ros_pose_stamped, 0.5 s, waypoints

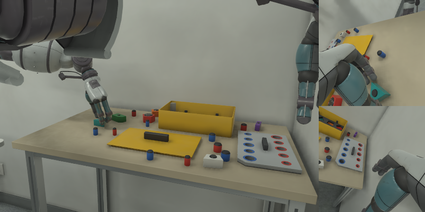R 444 -464 237, 0 0 -100, 100 0 0, 119, tips 21 -14 152, 30 130 154, 6 130 155. L 584 268 37, 23 -2 -97, 32 95 5, 51, tips 18 -3 153, 30 -75 154, 6 -75 154. Base. Camera -99 -505 351, 79 56 -25, 58 -81 2
right_pose: {position: {x: 0.4439, y: -0.4637, z: 0.2370}, orientation: {x: 0.707, y: 0.707, z: 0.000, w: 0.000}}
right_gripper: {position: 0.1190}
right_thumb: {thumb_x: 0.0213, thumb_y: -0.0136, thumb_z: 0.1519}
right_index: {index_x: 0.0299, index_y: 0.1296, index_z: 0.1536}
right_middle: {middle_x: 0.0057, middle_y: 0.1302, middle_z: 0.1545}
left_pose: {position: {x: 0.5836, y: 0.2681, z: 0.0371}, orientation: {x: 0.165, y: 0.979, z: 0.007, w: 0.116}}
left_gripper: {position: 0.0510}
left_thumb: {thumb_x: 0.0181, thumb_y: -0.0034, thumb_z: 0.1534}
left_index: {index_x: 0.0302, index_y: -0.0747, index_z: 0.1543}
left_middle: {middle_x: 0.0056, middle_y: -0.0750, middle_z: 0.1544}
base: {forward: 0.0000, left: 0.0000, turn_left: 0.000}

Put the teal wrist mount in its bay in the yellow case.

right_pose: {position: {x: 0.4439, y: -0.4638, z: 0.2368}, orientation: {x: 0.707, y: 0.707, z: 0.001, w: 0.000}}
left_pose: {position: {x: 0.5825, y: 0.2638, z: 0.0234}, orientation: {x: 0.161, y: 0.980, z: 0.006, w: 0.115}}
left_gripper: {position: 0.0479}
left_thumb: {thumb_x: 0.0187, thumb_y: -0.0083, thumb_z: 0.1534}
left_index: {index_x: 0.0297, index_y: -0.0739, index_z: 0.1542}
left_middle: {middle_x: 0.0055, middle_y: -0.0729, middle_z: 0.1539}
base: {forward: -0.0007, left: 0.0000, turn_left: 0.000}
